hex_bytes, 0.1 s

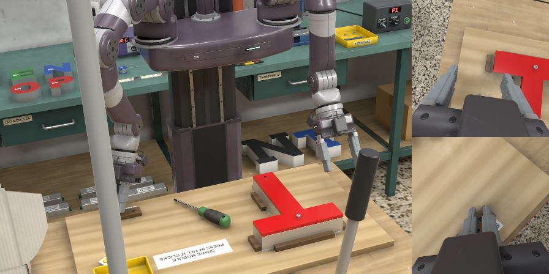R -286 940 1428, -17 87 -46, -94 0 35, 12. L 307 831 1418, 17 82 -54, -95 0 -30, 74. Base. Camera 1854, -2 46 89, 100 5 0

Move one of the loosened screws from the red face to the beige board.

800800800800800800C24800800800800800800355800800800
